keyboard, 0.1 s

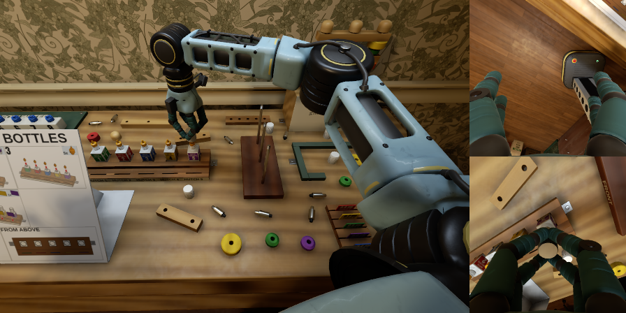R -121 385 445, 0 100 -1, 87 -1 -50, 0, tips 19 -5 131, 19 7 132, -19 6 131, -19 -7 131. L -487 277 -46, 0 100 0, 86 0 51, 112, tips 19 66 131, 19 -66 131, -19 -66 131, -19 66 131. Base. Head -30 48. Camera 519, 0 74 67, 100 0 0

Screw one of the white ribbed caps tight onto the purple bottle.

R> f5
